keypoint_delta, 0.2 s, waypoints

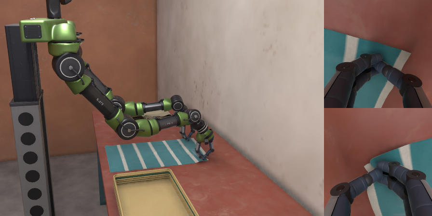R 217 723 1590, 0 100 1, -100 0 -7, 0, tips 0 -1 140, 12 7 145, -12 3 144. L 150 722 1855, 1 100 -1, 91 0 41, 0, tips 0 1 144, 12 -1 146, -12 -1 146. Base. Camera 1539, 0 28 96, 100 0 0

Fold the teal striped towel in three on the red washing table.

R500499500500500501500500501t500512494i500486493m500490495 L500498500t500479488i500517491m500519490 B500500500
